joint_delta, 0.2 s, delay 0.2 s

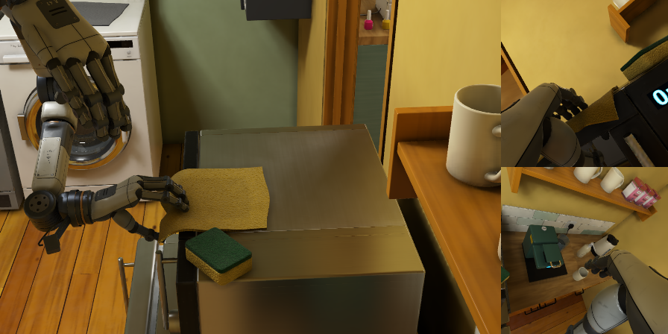R joints 110 13 -83 100 -106 96 -95, 436 43 327, 0 0 -100, 100 0 0, 96, tips 15 -12 123, 21 106 124, 4 106 125, -13 107 122, -28 104 102. L joints -19 23 -45 92 -89 -95 119, 300 259 -21, 59 58 -56, -39 -40 -83, 64, tips 15 -8 124, 21 -87 126, 4 -87 125, -12 -86 121, -28 -88 109. Torso joints 927. Camera 1088 -380 700, -58 63 -52, 74 67 -2

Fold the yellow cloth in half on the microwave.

R500498500497500500499500 L510497539549575525442497t500500500i499503500m500504500r500500500l501501501
